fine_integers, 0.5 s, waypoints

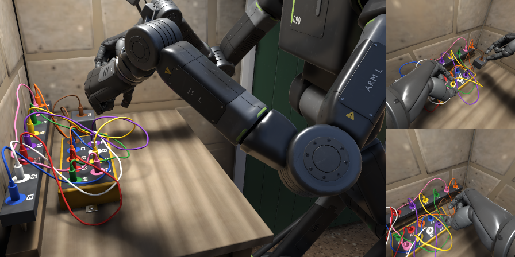R 526 -163 225, 40 43 -81, 73 -68 0, 12, tips 15 28 124, 16 65 125, 6 44 74, -10 40 66, -21 39 60. L 496 30 215, -13 -59 -80, -98 22 0, 11, tips 15 -28 124, 15 -65 126, 6 -43 74, -10 -41 66, -22 -39 60. Base. Camera 465 724 460, -18 -90 -41, -98 19 2
52649,-16330,22505,-25389,-11073,-8331,1151,1524,2813,12417,1562,6536,12487,616,4393,7400,-1036,3995,6637,-2131,3932,5963,49636,2960,21513,16192,-20156,5377,1108,1526,-2819,12449,1533,-6519,12570,644,-4336,7408,-1030,-4050,6636,-2151,-3916,5999,0,0,0

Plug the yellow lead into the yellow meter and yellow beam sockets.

52347,-16362,22688,-25384,-11070,-8336,1111,1536,2801,12419,1551,6525,12483,611,4391,7389,-1048,4005,6658,-2064,3897,5954,49412,2810,21601,16189,-20153,5379,1087,1545,-2833,12449,1524,-6496,12567,638,-4342,7386,-1043,-4033,6627,-2119,-3907,6012,-11,-4,1
